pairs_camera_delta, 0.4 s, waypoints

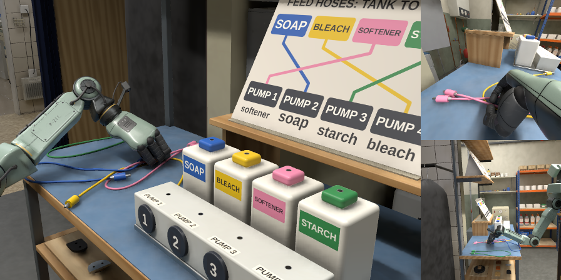R -132 50 1203, 42 70 57, 66 19 -73, 0, tips 22 42 129, 25 66 131, 8 52 89, -13 48 80. Base. Camera 443, 0 -95 -32

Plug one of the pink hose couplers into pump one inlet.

position x=+0 y=+0 z=+0 rotation rx=+0.0 ry=+0.0 rz=+0.0 thumb thumb_x=+0 thumb_y=+7 thumb_z=+0 index index_x=+1 index_y=-6 index_z=+0 middle middle_x=+0 middle_y=+1 middle_z=+0 ring ring_x=+0 ring_y=+0 ring_z=+0 | base forward=+0 left=+0 turn_left=+0.0
